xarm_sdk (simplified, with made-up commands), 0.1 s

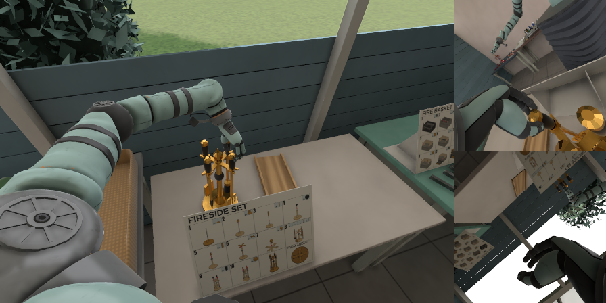R 461 -438 437, 97 -26 -2, 26 96 -5, 16, tips 13 25 105, 20 54 105, 6 53 105. L 493 294 336, -1 0 -100, 13 99 0, 21, tips 13 -22 105, 20 -56 106, 5 -54 105. Base. Head 32 44. Camera 66 43 830, 61 38 -69, 53 -85 -1
right.set_servo_cartesian([460.6, -438.2, 437.2, -108.3, 87.0, -123.4])
right.set_gripper_position(167)
right.move_thumb(12.8, 25.2, 104.6)
right.move_index(19.8, 54.0, 105.4)
right.move_middle(5.7, 53.4, 105.2)
left.set_servo_cartesian([493.0, 294.0, 335.6, -179.7, -0.4, 172.6])
left.set_gripper_position(218)
left.move_thumb(13.3, -21.6, 104.6)
left.move_index(19.9, -55.8, 105.7)
left.move_middle(4.6, -54.0, 105.0)
base.move(0.0, 0.0, 0.0)
head.move(32.0, 43.5)

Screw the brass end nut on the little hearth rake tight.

right.set_servo_cartesian([460.4, -437.8, 437.5, -106.9, 87.0, -122.0])
right.set_gripper_position(166)
right.move_thumb(12.5, 25.2, 104.8)
right.move_middle(5.6, 53.7, 105.2)
left.set_servo_cartesian([492.5, 295.3, 335.3, -180.0, -0.3, 184.3])
left.set_gripper_position(283)
left.move_thumb(13.3, -17.7, 104.6)
left.move_index(19.9, -60.3, 105.7)
left.move_middle(4.6, -59.5, 105.0)
head.move(31.9, 43.5)
